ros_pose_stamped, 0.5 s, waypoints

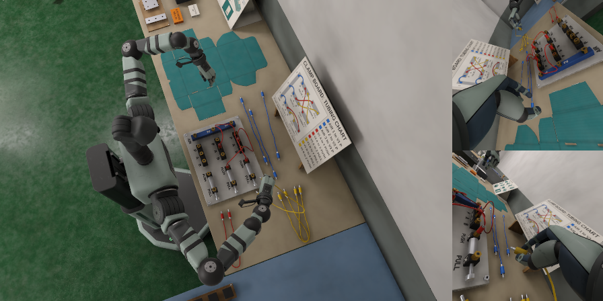R 483 -198 966, 18 41 -90, 57 69 43, 3, tips 13 28 104, 13 50 105, 6 37 55, -8 35 49. L 404 330 997, -1 0 -100, -45 89 1, 13, tips 13 -22 104, 13 -58 105, 6 -37 62, -8 -33 56. Base. Camera 254 -524 2408, 8 33 -94, 94 -33 -4
right_pose: {position: {x: 0.4834, y: -0.1978, z: 0.9655}, orientation: {x: 0.318, y: 0.920, z: 0.228, w: 0.022}}
right_gripper: {position: 0.0028}
right_thumb: {thumb_x: 0.0133, thumb_y: 0.0281, thumb_z: 0.1043}
right_index: {index_x: 0.0131, index_y: 0.0503, index_z: 0.1054}
right_middle: {middle_x: 0.0057, middle_y: 0.0368, middle_z: 0.0554}
right_ring: {ring_x: -0.0082, ring_y: 0.0351, ring_z: 0.0489}
left_pose: {position: {x: 0.4037, y: 0.3303, z: 0.9967}, orientation: {x: 0.232, y: -0.973, z: -0.004, w: 0.005}}
left_gripper: {position: 0.0130}
left_thumb: {thumb_x: 0.0127, thumb_y: -0.0217, thumb_z: 0.1043}
left_index: {index_x: 0.0125, index_y: -0.0577, index_z: 0.1053}
left_middle: {middle_x: 0.0056, middle_y: -0.0368, middle_z: 0.0621}
left_ring: {ring_x: -0.0083, ring_y: -0.0334, ring_z: 0.0557}
base: {forward: 0.0000, left: 0.0000, turn_left: 0.000}

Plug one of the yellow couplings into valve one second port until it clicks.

right_pose: {position: {x: 0.4742, y: -0.1233, z: 0.9646}, orientation: {x: 0.068, y: 0.962, z: 0.176, w: 0.196}}
right_gripper: {position: 0.0000}
right_thumb: {thumb_x: 0.0135, thumb_y: 0.0348, thumb_z: 0.1024}
right_index: {index_x: 0.0141, index_y: 0.0439, index_z: 0.1035}
right_middle: {middle_x: 0.0057, middle_y: 0.0368, middle_z: 0.0555}
right_ring: {ring_x: -0.0082, ring_y: 0.0352, ring_z: 0.0489}
left_pose: {position: {x: 0.4034, y: 0.3299, z: 0.9971}, orientation: {x: 0.232, y: -0.973, z: -0.003, w: 0.005}}
left_gripper: {position: 0.0134}
left_thumb: {thumb_x: 0.0126, thumb_y: -0.0218, thumb_z: 0.1043}
left_index: {index_x: 0.0124, index_y: -0.0575, index_z: 0.1053}
left_middle: {middle_x: 0.0056, middle_y: -0.0360, middle_z: 0.0617}
left_ring: {ring_x: -0.0083, ring_y: -0.0339, ring_z: 0.0550}
base: {forward: -0.0002, left: -0.0005, turn_left: 0.000}
